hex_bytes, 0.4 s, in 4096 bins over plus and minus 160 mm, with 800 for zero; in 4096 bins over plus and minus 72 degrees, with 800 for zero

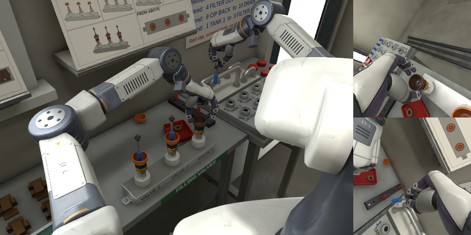R 137 432 851, -3 97 25, -95 -11 30, 0, tips 15 39 124, 24 52 126, 7 52 126, -10 41 60, -22 40 55. L 71 535 695, -1 100 -1, -98 -1 -22, 45, tips 15 -17 125, 24 -77 126, 6 -77 126, -10 -40 66, -22 -39 59. Base. Camera 1484, 0 61 79, 100 0 0

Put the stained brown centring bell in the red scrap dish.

800800800800800800FEA8008008008008008008008008008008008008008008007FC804841800800800AC98017C78018008548007FF868800800800800800800800800800800
